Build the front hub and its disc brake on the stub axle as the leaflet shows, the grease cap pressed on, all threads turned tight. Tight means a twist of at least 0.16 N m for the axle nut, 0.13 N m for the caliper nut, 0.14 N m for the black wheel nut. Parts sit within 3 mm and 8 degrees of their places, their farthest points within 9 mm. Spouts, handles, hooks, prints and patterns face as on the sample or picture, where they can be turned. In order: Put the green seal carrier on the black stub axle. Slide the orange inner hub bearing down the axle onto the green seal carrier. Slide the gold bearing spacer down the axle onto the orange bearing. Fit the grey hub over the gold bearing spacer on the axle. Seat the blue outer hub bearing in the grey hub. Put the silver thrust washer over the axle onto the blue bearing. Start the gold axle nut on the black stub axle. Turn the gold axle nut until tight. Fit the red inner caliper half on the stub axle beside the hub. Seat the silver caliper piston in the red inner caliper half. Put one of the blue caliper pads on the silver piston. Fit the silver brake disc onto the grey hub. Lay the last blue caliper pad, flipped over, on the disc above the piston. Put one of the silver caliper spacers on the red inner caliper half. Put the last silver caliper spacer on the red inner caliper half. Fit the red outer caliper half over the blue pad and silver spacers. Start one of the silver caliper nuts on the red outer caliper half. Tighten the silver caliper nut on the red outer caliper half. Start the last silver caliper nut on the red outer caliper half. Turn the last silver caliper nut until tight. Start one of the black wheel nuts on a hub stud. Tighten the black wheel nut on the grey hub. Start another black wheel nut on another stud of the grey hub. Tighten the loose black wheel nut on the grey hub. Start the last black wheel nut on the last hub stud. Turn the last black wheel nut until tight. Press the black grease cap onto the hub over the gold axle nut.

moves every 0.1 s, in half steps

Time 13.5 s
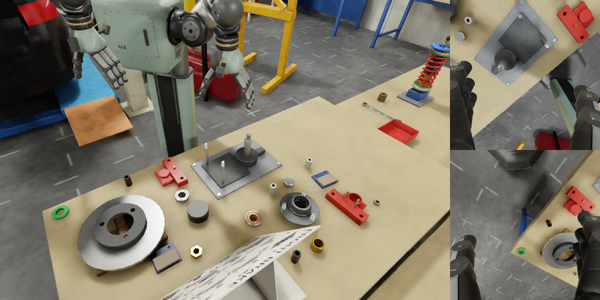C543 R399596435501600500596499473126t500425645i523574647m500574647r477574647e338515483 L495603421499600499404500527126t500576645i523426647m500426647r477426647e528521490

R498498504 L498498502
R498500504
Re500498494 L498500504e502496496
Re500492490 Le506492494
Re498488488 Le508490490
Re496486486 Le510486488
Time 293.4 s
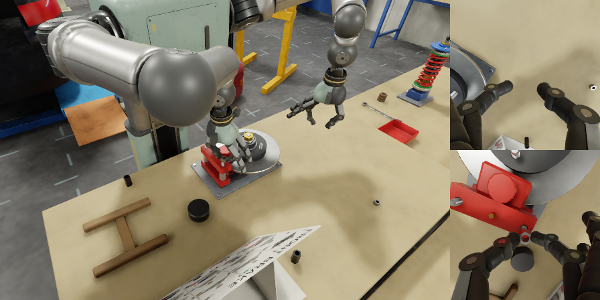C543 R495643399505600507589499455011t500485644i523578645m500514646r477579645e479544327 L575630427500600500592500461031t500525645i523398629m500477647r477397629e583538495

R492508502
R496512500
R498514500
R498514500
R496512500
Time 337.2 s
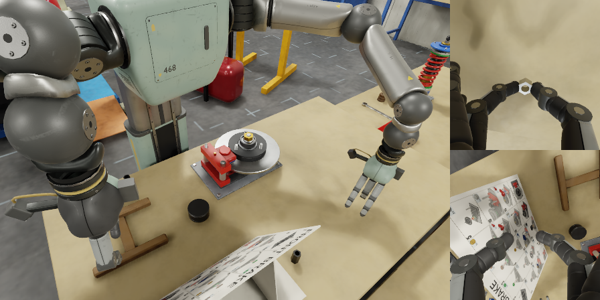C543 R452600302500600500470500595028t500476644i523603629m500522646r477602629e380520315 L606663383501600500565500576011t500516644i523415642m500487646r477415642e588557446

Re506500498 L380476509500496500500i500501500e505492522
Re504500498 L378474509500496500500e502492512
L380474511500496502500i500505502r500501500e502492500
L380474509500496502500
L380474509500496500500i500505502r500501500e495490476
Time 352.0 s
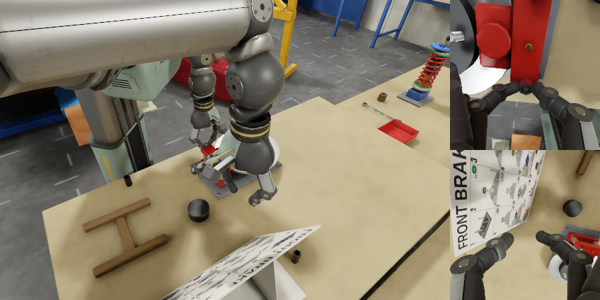C543 R505600330500600500421500561028t500476644i523603629m500522646r477602629e439521299 L479648419500600500419500441014t500518645i523411640m500486646r477417643e524526450

L498498504500490500500t500501500m500499500
L500496504498446498500
L500494502498406498500t500503500m500497500
L498494500498390500500t500506500i500494496m500493500r500492495
L498496500498388500500t500506499r500487492
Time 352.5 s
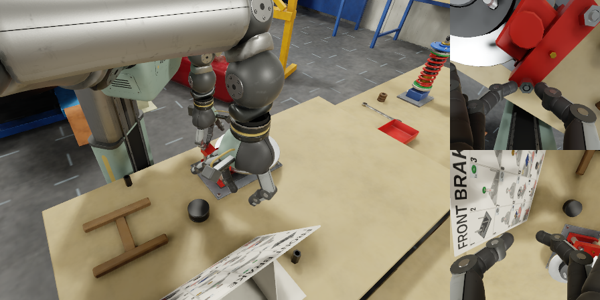C543 R505600330500600500421500561028t500476644i523603629m500522646r477602629e439521299 L479647419500600500475500403023t500523645i523409639m500481646r477413641e526528452

L498496502498390498500t500504499i500490492r500487491e508514506
L498498502498390498500t500501500r500489492
L496498502498388500500t500499500i500493494r500492494
L498498502498390500500i500493494e506516506
L498500502498388500500r500498498
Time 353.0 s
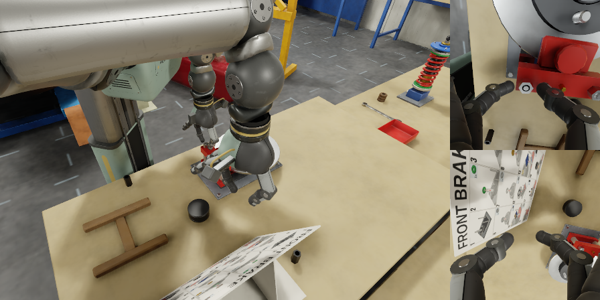C543 R505600330500600500421500561028t500476644i523603629m500522646r477602629e439521299 L479647420500600500571500429028t500524645i523403634m500478646r477400631e528533454

L498500500498390498500i500494495r500498498
L498498500500390500500r500497497
L498498502500390500500i500496496
L498500502498388498500i500498498e506514504
L498500502498388498500
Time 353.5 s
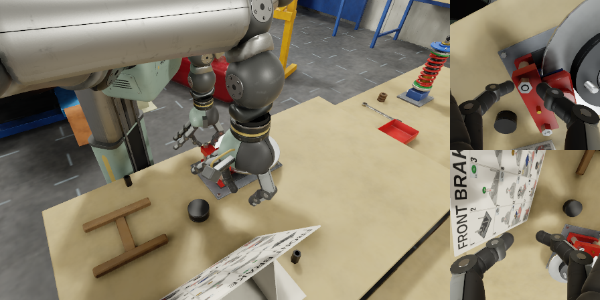C543 R505600330500600500421500561028t500476644i523603629m500522646r477602629e439521299 L479647419500600500597500525028t500524645i523399631m500478646r477400631e530538455

L498498502498390500500i500497497r500496497
L498498502498390500500i500497497
L500500502498388498500r500498498e504516502
L500504502498388498500
L498504502498388500500
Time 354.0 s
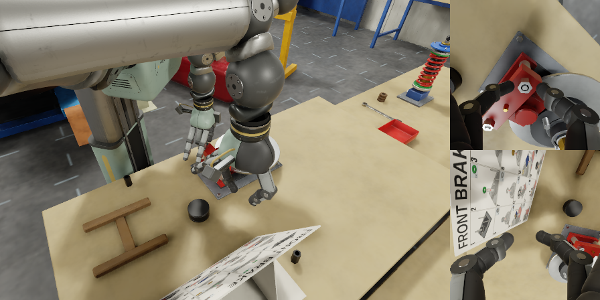C543 R505600330500600500421500561028t500476644i523603629m500522646r477602629e439521299 L480647419501600500527500596028t500524645i523399631m500478646r477397629e532543456

L498502502498400500500t500499500i500498498m500502500
L498500502498430500500t500495500m500504500e500510502
L498500502500460500500t500492500m500504500
L498500502500484500500t500496500m500504500
Lt500496500m500504500
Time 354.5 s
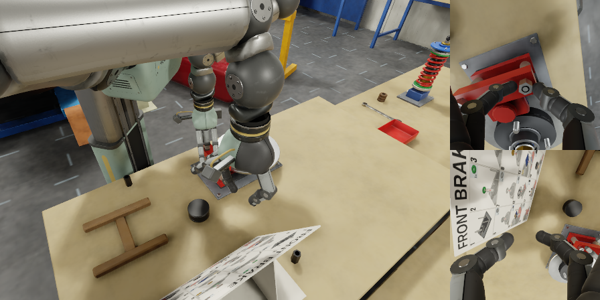C543 R505600330500600500421500561028t500476644i523603629m500522646r477602629e439521299 L480648419500600500480500598018t500518645i523400631m500483646r477397629e533546457

Lt500496500m500504500
L498498502500500500500m500504500
Lt500498499i500498498m500504498r500501501
L498498502500514500500t500493497i500501501m500512495r500506505
L498500502500556500500t500489495i500504503m500518492
L498500504500594500500i500506505r500506505e496484496
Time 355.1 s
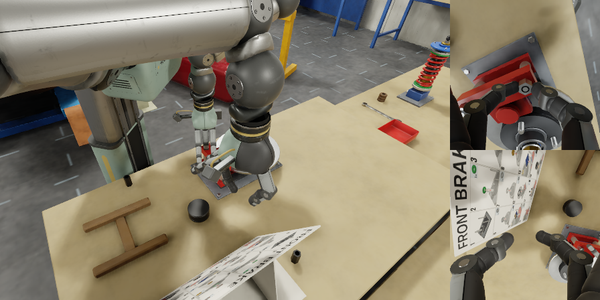C543 R505600330500600500421500561028t500476644i523603629m500522646r477602629e439521299 L479648419500600500498500600012t500516644i523402633m500487646r477401632e532546457

L498498504502610500500t500488496i500507505m500517493r500506505
L498498504502612500500i500507505r500506505
L498498504502610500500i500506504r500507505
L498498504502610500500i500506504e496480496
L498498504502612502500
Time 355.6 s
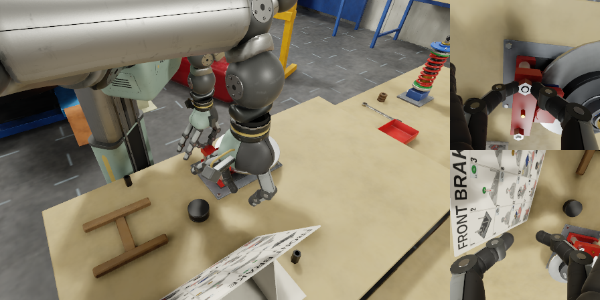C543 R505600330500600500421500561028t500476644i523603629m500522646r477602629e439521299 L479648419500600500585500552012t500516645i523411640m500486646r477410639e531541455

L498500504502612502500t500489495i500504502r500504502e494478498
L498500504500614500500
L498498504500612500500i500502501r500505503
L498498506502610500500i500504502r500505503
L498500504502612500500e492480492
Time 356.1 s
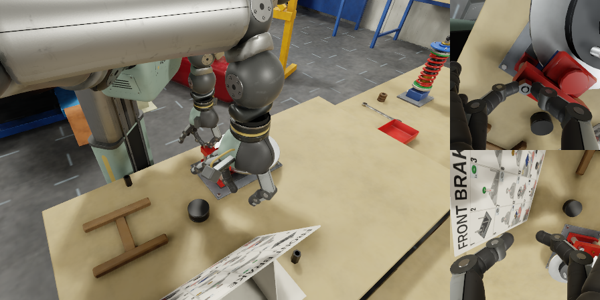C543 R505600330500600500421500561028t500476644i523603629m500522646r477602629e439521299 L479648419500600500588500453011t500516644i523416643m500487646r477416643e529536454

L500500504502614500500
L500498504502612500500
L500498504502612500500i500502501
L500500504500612500500e490478494
L500500504500612502500
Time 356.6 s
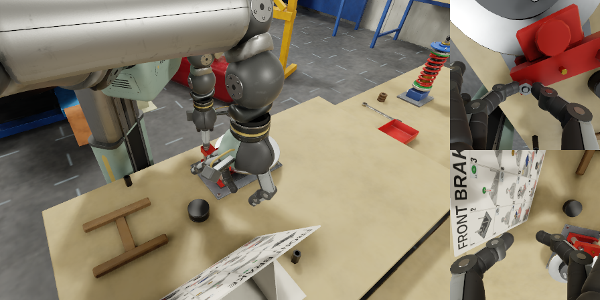C543 R505600330500600500421500561028t500476644i523603629m500522646r477602629e439521299 L479648419500600500502500400011t500516644i523420644m500487646r477418644e527530452

L500498504502612500500
L500500504502612500500
L500500504502602500500t500492497m500511496e488480492
L500498504502572500500t500498499m500503499
L500500504500542500500t500501500m500499500
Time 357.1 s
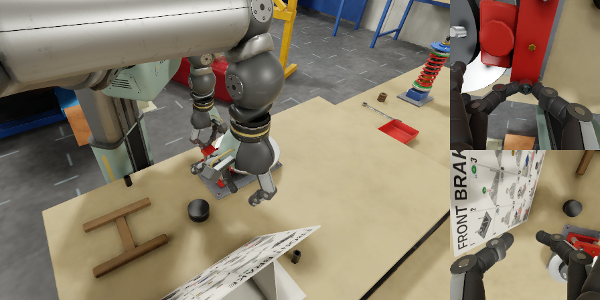C543 R505600330500600500421500561028t500476644i523603629m500522646r477602629e439521299 L480648419500600500422501438012t500517645i523420645m500487646r477418644e524526450

hold
L498498504500490500500m500499500
L498496504500444500500t500501500m500499500
L498496502498406500500t500503500m500496500
L498494502498392498500t500506500i500491495m500494500r500491495
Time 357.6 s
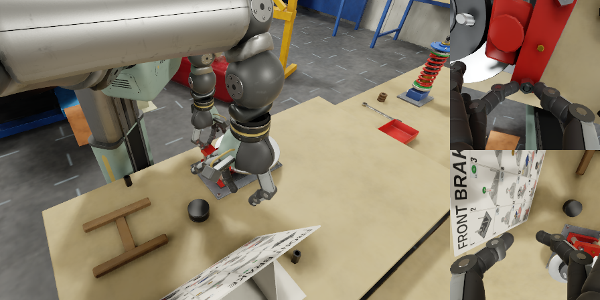C543 R505600330500600500421500561028t500476644i523603629m500522646r477602629e439521299 L480647420500600500444500417018t500520645i523420645m500485646r477418644e525527452

L498494502498390498500t500506499i500486492m500494500r500485491e508512506
L498496502498388498500t500504500i500483489r500486490
L498498500498388500500t500501500r500493494
L498500500498386500500t500499500i500492493r500495496
L498500502498386498500i500494495e508516504
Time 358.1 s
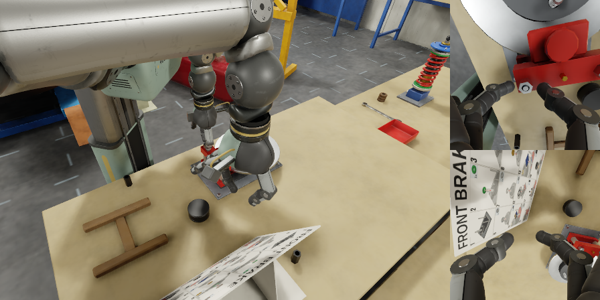C543 R505600330500600500421500561028t500476644i523603629m500522646r477602629e439521299 L480647419500600500544500410028t500525645i523402633m500479646r477407637e528532454

L496498502498388498500
L498498502498388500500i500497498r500496497
L498498500498390500500r500496497
L500498502498390498500r500496497e506514504
L498500502498388498500i500499499r500496496
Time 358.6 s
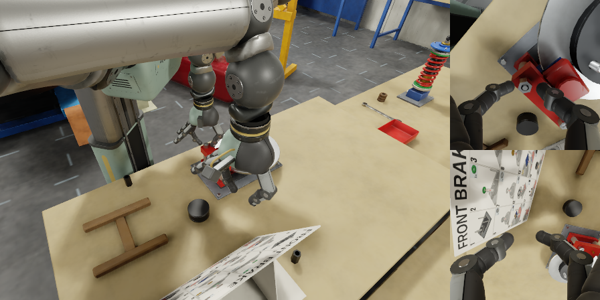C543 R505600330500600500421500561028t500476644i523603629m500522646r477602629e439521299 L479647419500600500598500483028t500524645i523398630m500479646r477402633e530537455

L498500502498388500500r500496496
L498498502498390500500
L498498502498388500500e504514506
L498502502498388500500
L498504502498388500500
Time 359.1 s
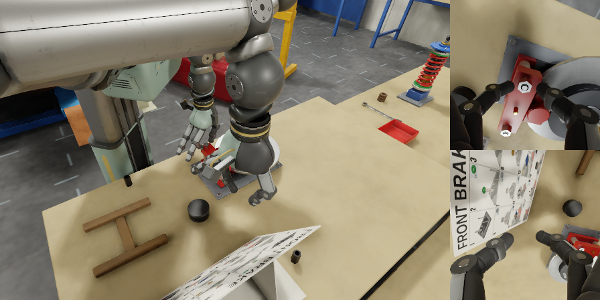C543 R505600330500600500421500561028t500476644i523603629m500522646r477602629e439521299 L480647419500600500556500583028t500524645i523399630m500479646r477398629e532542456

L498502502498388500500
L500502502500398500500t500498500i500499499m500501500e502514502
L498502502500428500500t500495500m500504500
L498500502498460498500t500492500
L498498502498482498500t500496500m500504500
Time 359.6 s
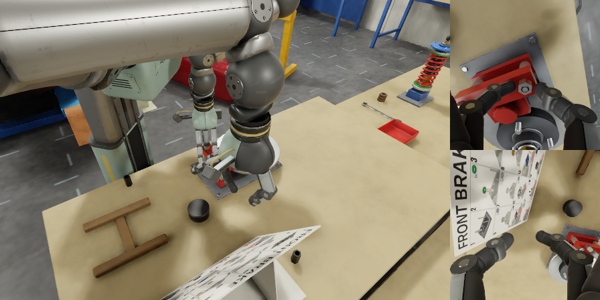C543 R505600330500600500421500561028t500476644i523603629m500522646r477602629e439521299 L480648419500600500482500598021t500520645i523399631m500481646r477398629e533546457

L498498502500496500500t500496500m500504500
Lt500496500m500504500
Lm500504500
L498500502500514500500t500497499m500504498r500501501
L498500502500556500500t500493497i500501501m500511495r500504504
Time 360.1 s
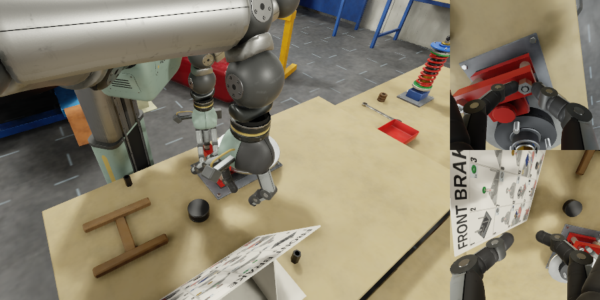C543 R505600330500600500421500561028t500476644i523603629m500522646r477602629e439521299 L479648419500600500484500599014t500517645i523399631m500485646r477398629e532546457

L498500502500592500500t500489495i500505504m500517492r500506505
L498498502502608500500i500508506r500506505e496480496
L498498502502610500500t500488495i500507506m500517493r500506505
L498498504502610500500i500507505r500506505
L498498504502610500500i500507504r500507505e496480496
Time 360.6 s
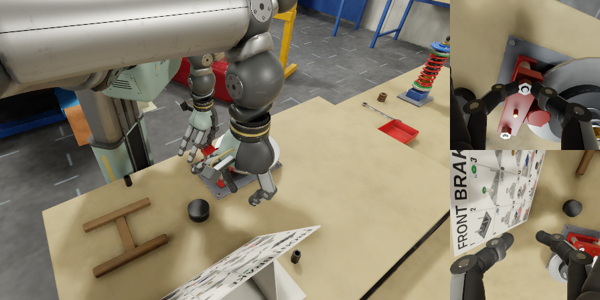C543 R505600330500600500421500561028t500476644i523603629m500522646r477602629e439521299 L479648419500600500572500570012t500516644i523408638m500486645r477405636e531542456

L498498504502610502500i500506504
L498498504502612502500i500506503
L498498504500610500500i500506503r500504502e494478496
L498498504500610500500i500504502r500504503
L498498504502612500500i500505502r500505503
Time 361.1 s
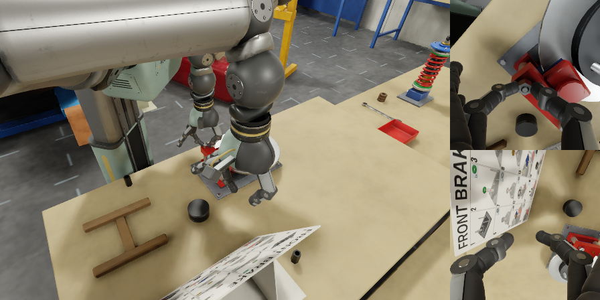C543 R505600330500600500421500561028t500476644i523603629m500522646r477602629e439521299 L479648419500600500597500474012t500516644i523417643m500486645r477413641e529536454

L498498504502610500500
L500498504502610500500i500504502r500499499e492478494
L500498504502610500500r500500499
L500498504502610500500r500501500
L500498506500610502500r500504502e490478498
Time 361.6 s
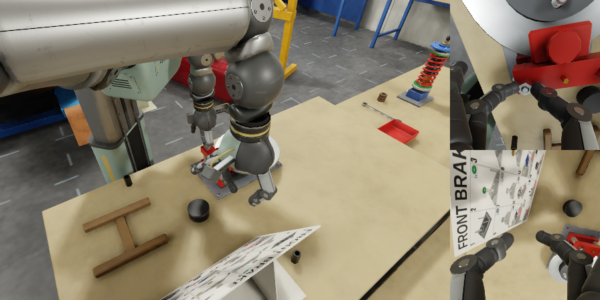C543 R505600330500600500421500561028t500476644i523603629m500522646r477602629e439521299 L479648419500600500527500404011t500516644i523422645m500486645r477416642e527532452

L500498506500612502500r500505502
L500498506502612500500
L500498504502610500500
L500498504502600500500t500492497m500510496
L500498504500572500500t500498499m500503499r500499500
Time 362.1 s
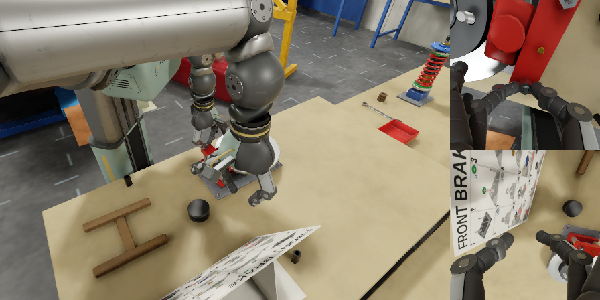C543 R505600330500600500421500561028t500476644i523603629m500522646r477602629e439521299 L479648419500600500433500426012t500516644i523422645m500487646r477421645e524527451

L500498506500542500500t500501500m500499500e494490498
L500498504500518500500r500499500
L498498504500490500500m500499500
L498498504500444500500t500500499m500499500
L498496502498406498500t500503500m500496500
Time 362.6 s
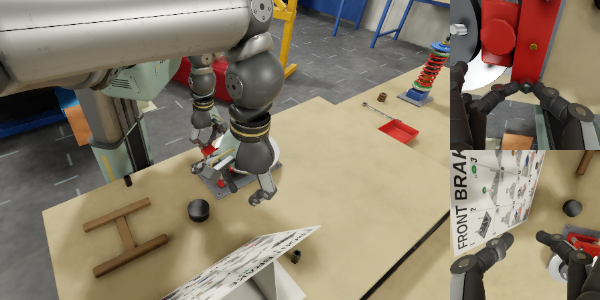C543 R505600330500600500421500561028t500476644i523603629m500522646r477602629e439521299 L479648420500600500432500427016t500519645i523422645m500485646r477420644e524526451

L500494502498392498500t500505500i500490495m500495500r500491495
L498494502498390500500t500505500i500486492m500495501r500486492e510514510
L498496502498388500500i500486492m500496501r500484489
L498498500498390498500t500501500i500487491r500488491
L498498500498390498500i500489491r500491493
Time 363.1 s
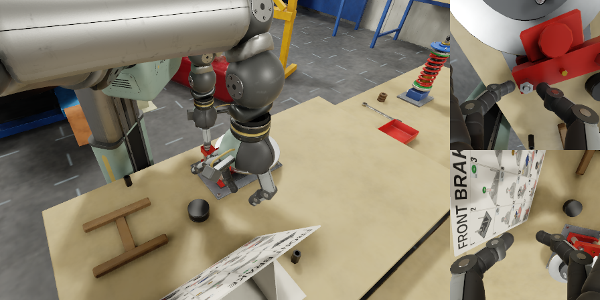C543 R505600330500600500421500561028t500476644i523603629m500522646r477602629e439521299 L480647419500600500528500404027t500524645i523406636m500479647r477404634e527531453

L498498502498390500500i500492493m500499500r500494495e506514506
L498500502498390500500r500496497
L498500502500390500500i500497498
L498498500498390500500
L498498502498390498500
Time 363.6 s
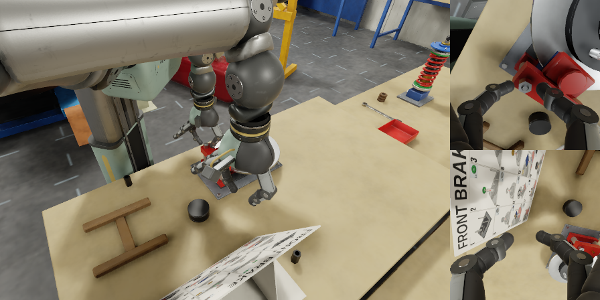C543 R505600330500600500421500561028t500476644i523603629m500522646r477602629e439521299 L480647419500600500597500475028t500524645i523397629m500478647r477397629e530536455

L498500502498390498500e504514502
L498500502498390500500
L498498500498390500500
L498498502498390500500
L498500502498388500500e504516504
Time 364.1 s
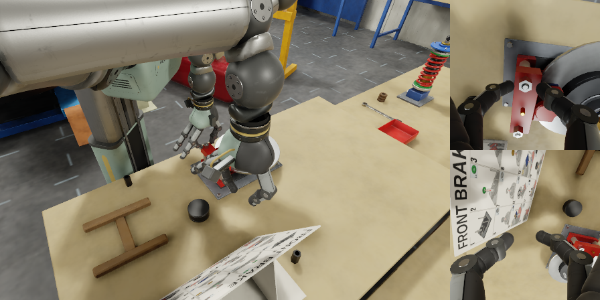C543 R505600330500600500421500561028t500476644i523603629m500522646r477602629e439521299 L479647419500600500571500570028t500524645i523398629m500478647r477397629e531541456

L500502502500388500500
L498504502500390500500
L498504502498400498500t500498500m500503500
L498502502498428498500t500495500m500505500
L500500502498458500500m500505500
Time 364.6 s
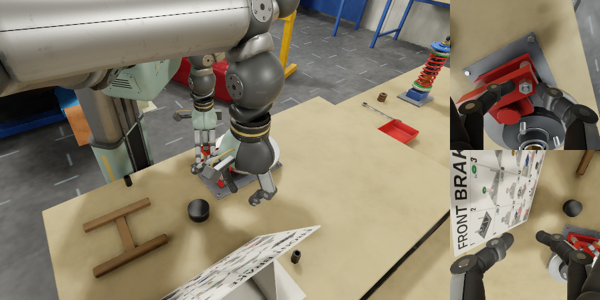C543 R505600330500600500421500561028t500476644i523603629m500522646r477602629e439521299 L480648419500600500488500599024t500522645i523398629m500481647r477397629e532546457

L498498502500482500500t500495500m500505500
L498498504t500495500m500505500
Lt500495500m500504500
Lt500499500m500503499
L498500502500514500500t500494497i500502501m500512495r500502502
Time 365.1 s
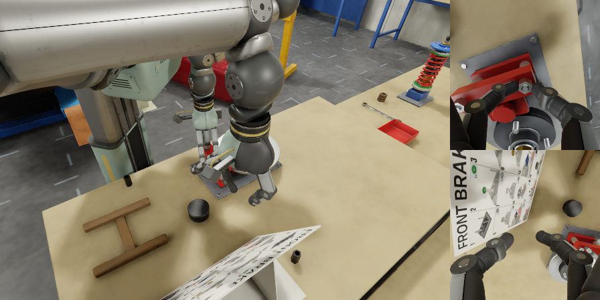C543 R505600330500600500421500561028t500476644i523603629m500522646r477602629e439521299 L480648419500600500480500598014t500517645i523398629m500485647r477397629e533546457

L498500502500554500500t500486493i500504504m500523488r500505504e496486496
L496498502500592500500t500479489i500506505m500533481r500507506
L496498502502608500500i500506505r500506505
L496498504502608500500t500479490i500506505r500506505
L498498504502610502500i500506505r500507505e496478498
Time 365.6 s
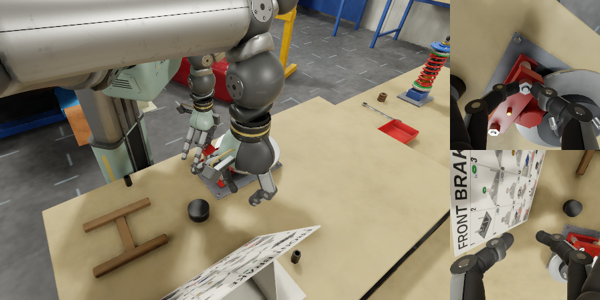C543 R505600330500600500421500561028t500476644i523603629m500522646r477602629e439521299 L479648419501600500555500583010t500516644i523405636m500487646r477405636e531543456

L498498504502610502500i500507505
L498498504502610500500
L498496504500610500500i500503502r500504502
L498498506502610500500e494478496
L498498506502610500500i500502501r500505503
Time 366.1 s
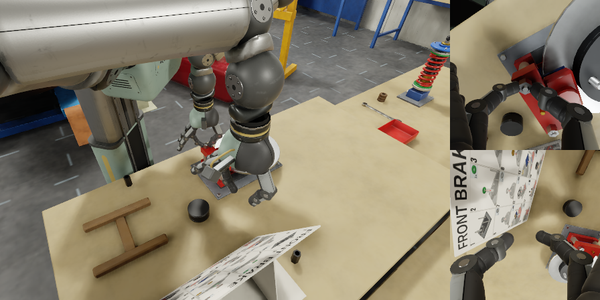C543 R505600330500600500421500561028t500476644i523603629m500522646r477602629e439521299 L479648419500600500600500496010t500516644i523411640m500487646r477413641e530538454

L500496504502610500500r500506503
L500498504502610500500e492480494
L500498506500608500500i500503501
L500496506500600500500i500503502r500504501
L500498504502578500500i500504502r500504501
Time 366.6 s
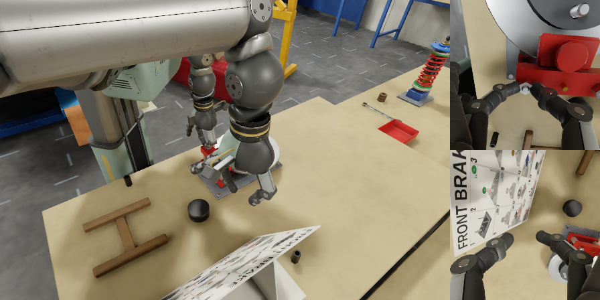C543 R505600330500600500421500561028t500476644i523603629m500522646r477602629e439521299 L479648419500600500551500414010t500516644i523415642m500487646r477420644e528533453

L500498504502558500500e494484494
L500496504500548500500
L500498504500546500500i500502501
L500498504500546500500
L500498504500548500500
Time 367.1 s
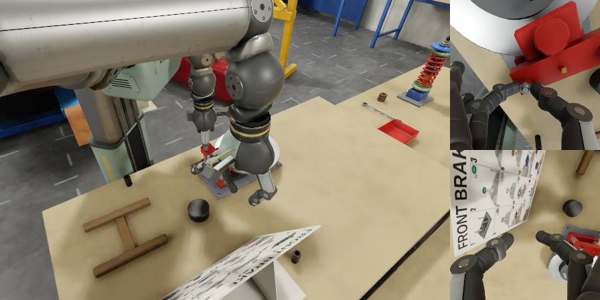C543 R505600330500600500421500561028t500476644i523603629m500522646r477602629e439520299 L479648419500600500505500400011t500516644i523419644m500487646r477423645e526530452

L500498504500548500500
L500498504500540500500
L500498504500524500500
hold
L498498504
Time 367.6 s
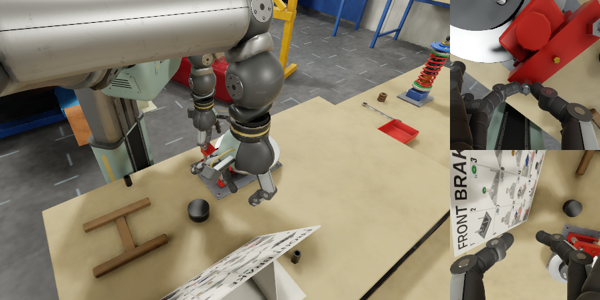C543 R505600330500600500421500561028t500476644i523603629m500522646r477602629e439520299 L480648419500600500477500403011t500516644i523419644m500487646r477423645e526529452

hold
R498494502 Lt500486494m500521490
R500482502 L498496504t500497499m500505498
R508472496500496500500 Lt500501500m500499500
R525470477500490500500
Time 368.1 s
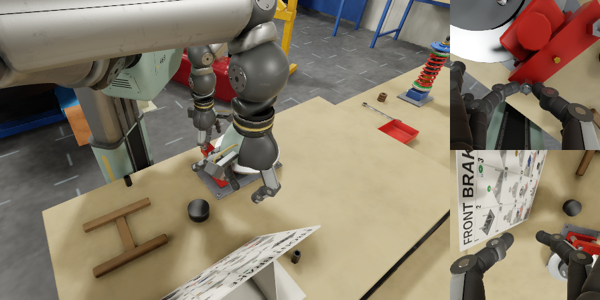C543 R507596328500600500420500559028t500476644i523603629m500522646r477602629e439518300 L480648419500600500477500403015t500518645i523419644m500486646r477423645e526529452

R547476457500484500500t500499500m500502500e524472519
R567494436500478500500e545476523 Lt500500499m500499500
R578510424500474500500e561486523 Lt500503500i500497499m500495500r500497499
R584516420500472500500e571492524 Lt500506500i500489494m500493500r500489495
R582518418498470500500e579496528 L498494502t500506500i500488493r500486492
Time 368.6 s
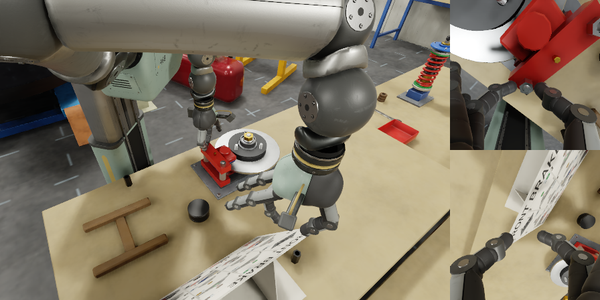C543 R527597309500600501408499540031t500475644i523603629m500524646r477602629e451513306 L480647419500600500477500403024t500522645i523412641m500481646r477416642e526529452

R578520416498468498500e583504532 L498482504t500503500i500491494r500484490
R564524412500466498500e577516528 L506470510500494498500i500489491r500485490
R538532403500460498500e562534513 L523462523500482498500t500499500r500489492
R508542400498456498500e538548495 L541462541500466500500i500492493
R470550403498454498500e505552476 L566472562498448500500r500498498e531472609
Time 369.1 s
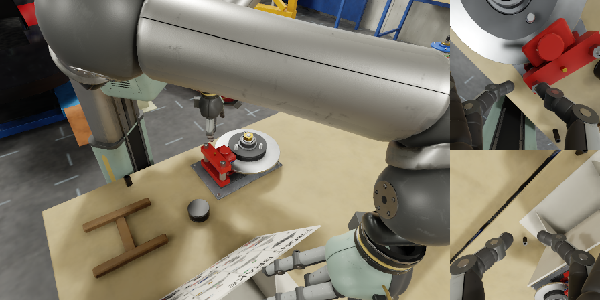C543 R538606283500600501400500504031t500475644i523603629m500524646r477602629e468519311 L486639425500600500495500400028t500524645i523404635m500478646r477401632e528523461

R442550413500454498500e475546463 L582482578500436500500i500494495r500496496
R422546426500458500500e453540459 L586484586500432500500i500494495r500496496
R410544434498462500500e441536459 L580486590500430500500i500496496
R405542442498464500500e431538460 L576488594500430498500i500497497r500496496
R401542448500466500500e425544462 L572486600500428498500r500496496
